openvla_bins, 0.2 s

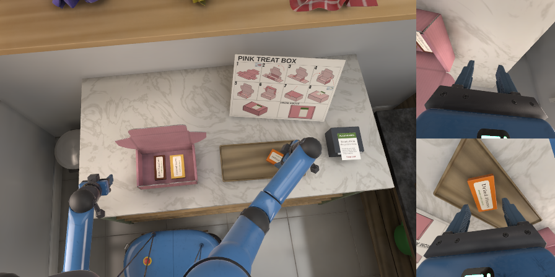R 304 78 1262, -18 20 96, -52 81 -27, 71. L -403 157 1189, -5 -17 98, -100 9 -3, 50. Base. Camera 1292, 0 -31 -95

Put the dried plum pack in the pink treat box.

127 133 143 128 128 128 194 128 128 128 128 128 128 136 128 128 128
